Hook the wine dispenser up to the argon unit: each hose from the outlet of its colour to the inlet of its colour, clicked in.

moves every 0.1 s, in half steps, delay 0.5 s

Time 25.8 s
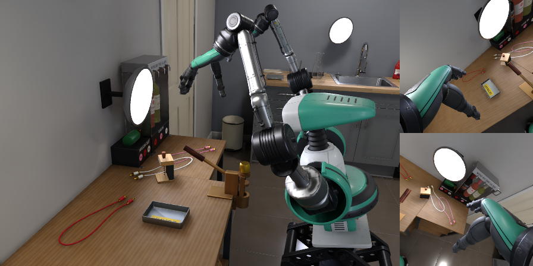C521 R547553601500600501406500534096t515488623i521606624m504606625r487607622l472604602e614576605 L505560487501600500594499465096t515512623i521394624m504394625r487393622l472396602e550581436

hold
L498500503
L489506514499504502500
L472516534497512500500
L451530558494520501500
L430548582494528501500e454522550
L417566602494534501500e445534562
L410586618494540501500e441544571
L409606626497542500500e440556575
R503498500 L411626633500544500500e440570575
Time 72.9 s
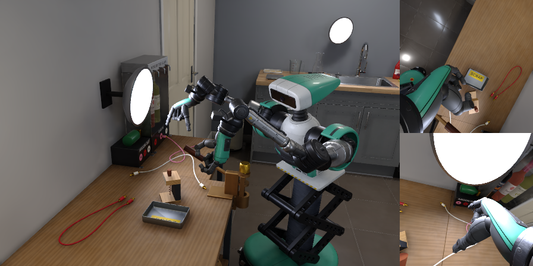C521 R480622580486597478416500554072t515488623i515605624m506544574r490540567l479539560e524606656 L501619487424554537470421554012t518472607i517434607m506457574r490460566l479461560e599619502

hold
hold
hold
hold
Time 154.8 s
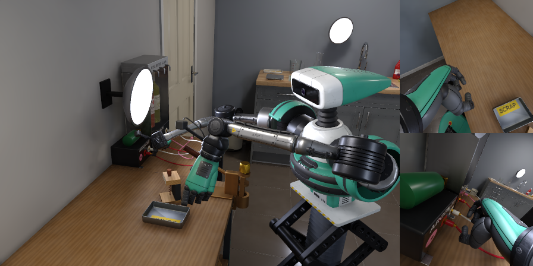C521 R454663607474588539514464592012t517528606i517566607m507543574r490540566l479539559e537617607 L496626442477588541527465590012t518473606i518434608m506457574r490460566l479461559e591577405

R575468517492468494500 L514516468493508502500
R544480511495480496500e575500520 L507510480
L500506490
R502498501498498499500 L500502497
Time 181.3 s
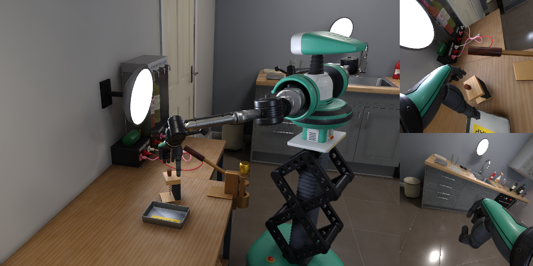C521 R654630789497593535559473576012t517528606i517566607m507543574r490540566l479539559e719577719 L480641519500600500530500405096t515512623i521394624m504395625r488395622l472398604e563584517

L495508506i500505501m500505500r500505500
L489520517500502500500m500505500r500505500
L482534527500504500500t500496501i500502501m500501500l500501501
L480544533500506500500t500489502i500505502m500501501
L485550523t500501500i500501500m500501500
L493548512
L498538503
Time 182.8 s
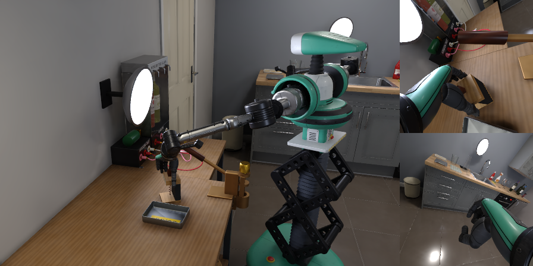C521 R654630789497593536559473576012t517528606i517566607m507543574r490540566l479539559e719577719 L476656526500600500526500404090t515507625i521404627m504399625r488399621l472401605e556588521

Lt500496500m500505500r500506500l500504502
Lt500496500m500505500r500506500l500504502
Lt500496500i500496498m500505500r500506500l500504502
Lt500497500i500491498m500505500r500506500l500505501
Lt500497500m500505500r500505500l500505501
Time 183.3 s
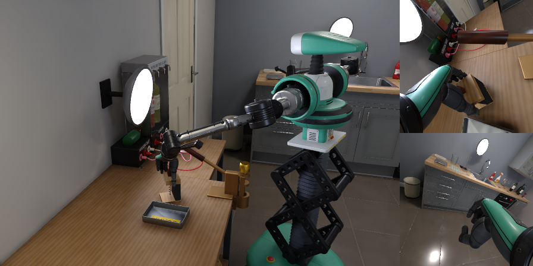C521 R654630789497593536559473576012t517528606i517566607m507543574r490540566l479539559e719577719 L476656526500600500526500404084t515503625i521404627m504404625r488404621l472404607e556588521

Lt500497500m500505500r500505500l500506500
Lt500502500m500505500r500505500l500505500
Lm500505500r499500500l500505500
Lt500490501i500503501m500501500r500494500l500492499
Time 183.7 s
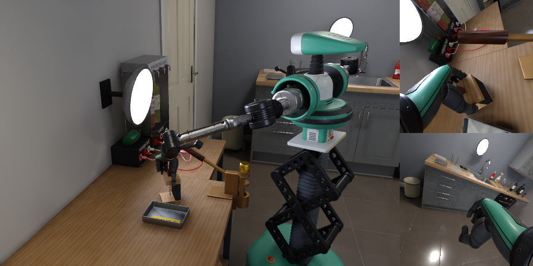C521 R654630789497593535559473576012t517528606i517566607m507543574r490540566l479539559e719577719 L476656526500600500526500404077t515499625i521403627m504410625r488412621l472410609e556588521

Lt500478499i500509502m500503499r500494500
Lt501468498i500514503m500507499
Lt501474498m500511499r500502500
L499494502t501476497i500510501m501518497r500504500l500502501
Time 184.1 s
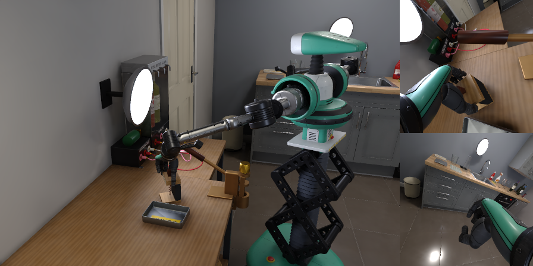C521 R654630789497593535559473576012t517528606i517566607m507543574r490540566l479539559e719577719 L476656526500600500526500404079t515500625i521398625m504415625r488416621l472418609e556588521

L499488502t501476497r500505500
L500480503t500475497
L500472507i500505501
L496470525
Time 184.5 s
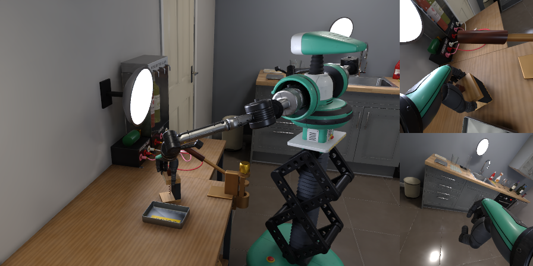C521 R654630788497593536559473576012t517528606i517566607m507543574r490540566l479539559e719577719 L476656525500600500526500404068t516492625i521406627m504411625r488410621l472408608e556588521

L493478545
L489488567
L484494583
L481496591
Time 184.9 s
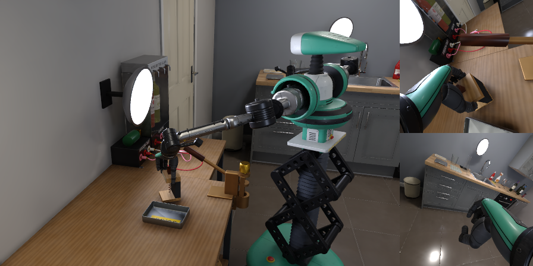C521 R654630789497593536559473576012t517528606i517566607m507543574r490540566l479539559e719577719 L476653526500600500526500404067t517493625i521409628m504412625r488412621l472411609e557587521

L482498592t498474497i500508501r500502500
L485498589
L484500586
L488506572
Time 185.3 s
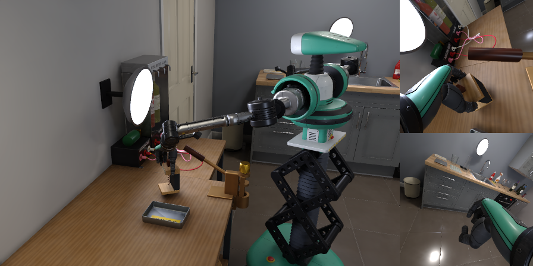C521 R654630789497593536559473576012t517528606i517566607m507543574r490540566l479539559e719577719 L474650538500600500526500404068t517493625i521408628m504412625r487412621l472411609e557586520

L492512554
L495518529
L499522512
L500518500
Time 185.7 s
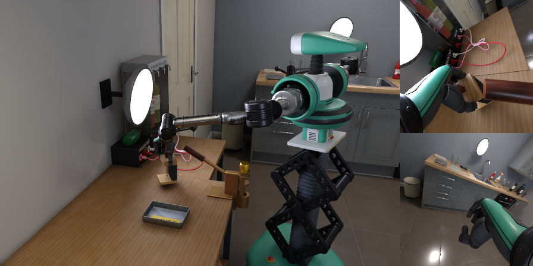C521 R654630789497593536559473576012t517528606i517566607m507543574r490540566l479539559e719577719 L470650557500600500526500404067t516493625i521409628m504412625r487412621l472411609e554588523

L500512500
L500506500i499506501m501516498
L500504500
hold
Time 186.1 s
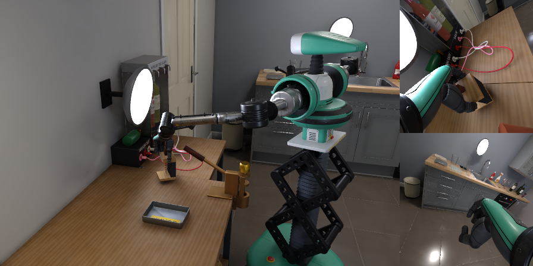C521 R654630789497593535559473576012t517528606i517566607m507543574r490540566l479539559e719577719 L469654564500600500526500404067t516493625i521409628m504412625r487412621l472411609e552590525

hold
L503502500t499478498i500506501m500512499
Lt500492500i500502501m500505500r500501500
L500502500t501500500i500499500m500499500r500499500
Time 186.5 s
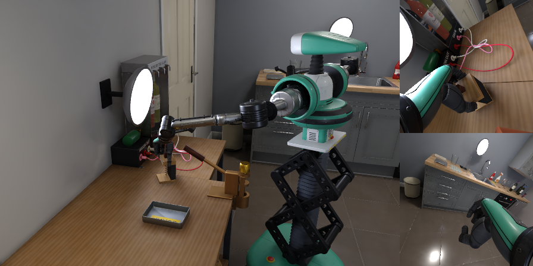C521 R654630789497593535559473576012t517528606i517566607m507543574r490540566l479539559e719577719 L469656564500600500527500404068t515493625i521407628m504413625r487412621l472411609e551590525

Lt500501500i500499500r500498500l500499500
Lt500501500i500499500m500498500r500497500l500498499
Lt500501500i500499500m500497500r500497500l500497499
Lt500505500i500498500m500494500r500494500l500493497
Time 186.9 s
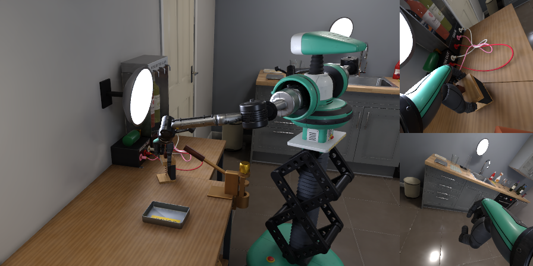C521 R654630789497593536559473576012t517528606i517566607m507543574r490540566l479539559e719577719 L469656564500600500527500404069t515494625i521407628m504413626r487412621l472411609e552590525

Lt500511500i500494499m500489500r500490500l499489496
Lt500508500i500492498
Li500492498r500495500
L500498500
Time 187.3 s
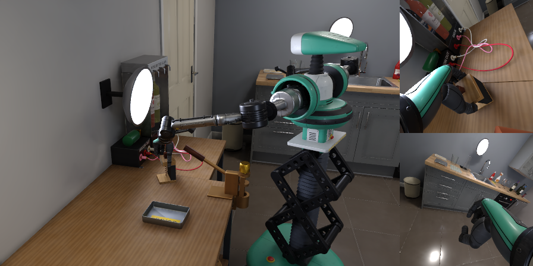C521 R654630789497593535559473576012t517528606i517566607m507543574r490540566l479539559e719577719 L469657564500600500526500404074t515497625i521406627m504410626r487409621l473411609e551590525

L500490500i500496499
L500480500l500498499
L500462500i500499500
L501446498i500502501
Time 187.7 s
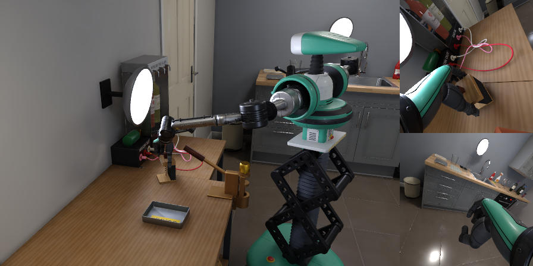C521 R654630789497593535559473576012t517528606i517566607m507543574r490540566l479539559e719577719 L469657564500600500526500404092t515507625i521398626m504400626r487400622l472402606e551590525

L507432498i500504501
L514426495i500504501
L526418492500498500500
L543412487
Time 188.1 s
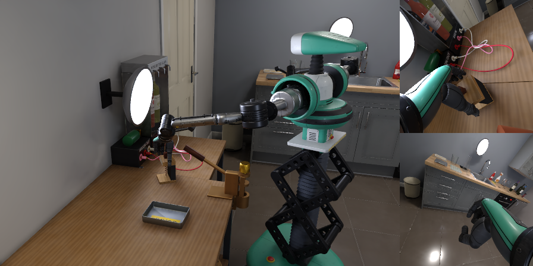C521 R654630789497593536559473576012t517528606i517566607m507543574r490540566l479539559e719577719 L469653564500600500526500404094t515507625i521395624m504400626r487399622l472401605e552589525

L552412484500496497500
L555416484
L543434487501498498500e536488480
L529456492500498500500e527500485
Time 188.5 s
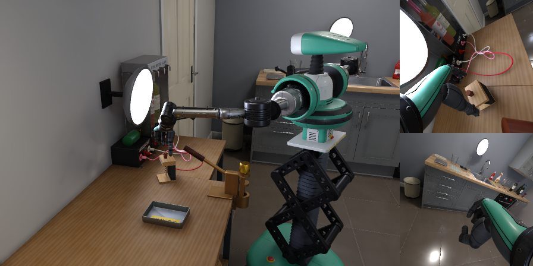C521 R654630789497593536559473576012t517528606i517566607m507543574r490540566l479539559e719577719 L471638563500600500527500404092t515507625i521399626m504399626r487399622l472401605e556586522

L514480495e513504493
Le504498498
hold
hold
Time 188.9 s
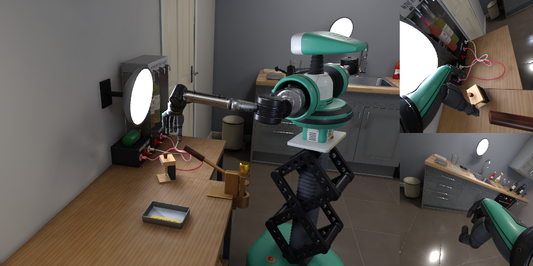C521 R654630789497593536559473576012t517528606i517566607m507543574r490540566l479539559e719577719 L481621560500600500529500404092t515507625i521400626m504399626r487399622l472401605e565582516

hold
hold
hold
hold
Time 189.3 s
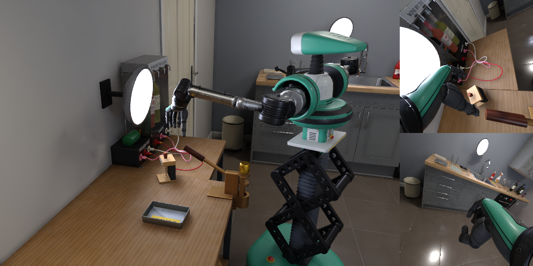C521 R654630789497593535559473576012t517528606i517566607m507543574r490540566l479539559e719577719 L483619560500600499530499404092t515507625i521400626m504399626r487399622l472401605e567582515

hold
hold
hold
hold
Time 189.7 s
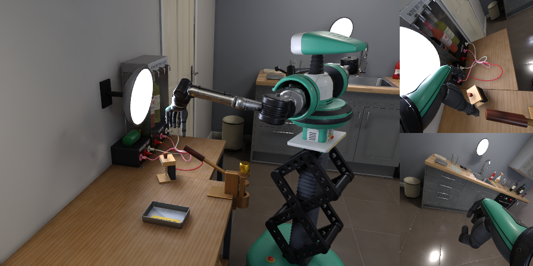C521 R654630789497593535559473576012t517528606i517566607m507543574r490540566l479539559e719577719 L483619560500600500530500404092t515507625i521400626m504399626r487399622l472401605e567582515

hold
hold
hold
hold
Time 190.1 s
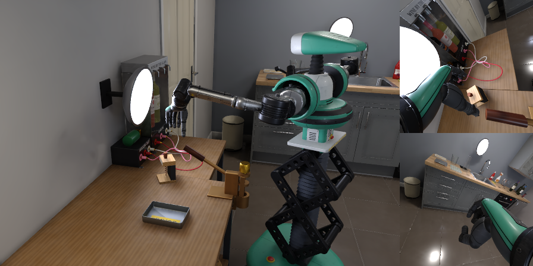C521 R654630789497593535559473576012t517528606i517566607m507543574r490540566l479539559e719577719 L483619560500600500530500404092t515507625i521400626m504399626r487399622l472401605e566582515

done
